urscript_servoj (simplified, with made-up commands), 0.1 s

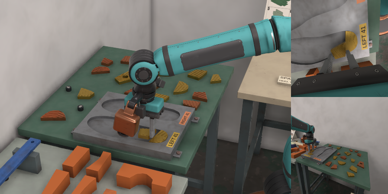R joints -27 -10 116 0 75 -67, 488 221 58, 0 0 -100, -100 -8 0, 41. Camera -86 1304 930, 40 -76 -52, -89 -46 -1
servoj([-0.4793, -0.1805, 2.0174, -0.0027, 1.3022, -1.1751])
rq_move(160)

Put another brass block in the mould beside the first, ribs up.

servoj([-0.4775, -0.1787, 2.0182, -0.0032, 1.2999, -1.1767])
rq_move(183)
